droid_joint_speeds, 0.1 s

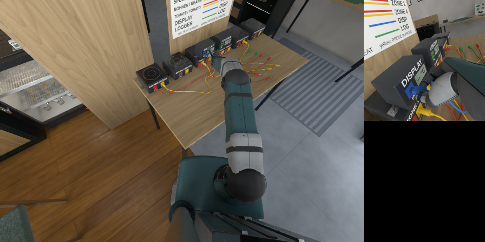R joints -4 73 51 -7 68, 914 102 921, 57 61 -56, 72 -69 -1, 2, tips 14 36 124, 15 61 125, 6 45 63. Torso joints 646. Base. Head 7 62. Camera 3 180 1579, 47 6 -88, 12 -99 0

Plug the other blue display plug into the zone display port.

[-0.02, 0.07, -0.15, 0.08, 0.01, 1.00, 0.000, 0.000, 0.000, 0.000, 0.000, 0.000, 0.000, 0.000, 0.000, 0.000, 0.000, 0.000, 0.00, 0.00, 0.00]
